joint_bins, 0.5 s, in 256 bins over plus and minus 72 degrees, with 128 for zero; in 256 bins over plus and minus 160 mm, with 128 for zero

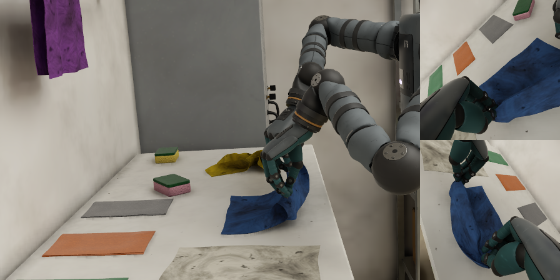R joints 106 49 -122 133 54 -46 64, 362 -71 76, -8 0 -100, 81 59 -7, 0, tips 15 37 124, 21 52 126, 1 51 125, -12 47 122, -28 49 109. L joints 39 42 -47 136 35 -103 59, 375 118 78, -9 0 -100, -99 6 9, 0, tips 15 -46 122, 23 -54 127, 4 -42 122, -12 -47 122, -28 -49 109. Torso joints 770. Camera 380 1201 401, 13 -97 -19, -99 -11 -8

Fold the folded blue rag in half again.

128 128 127 127 133 130 125 0 128 128 128 128 128 128 128 128 128 128 128 128 128 128 128 128 127 128 127 131 126 128 0 128 127 128 128 129 128 128 128 128 128 128 128 128 128 128 128
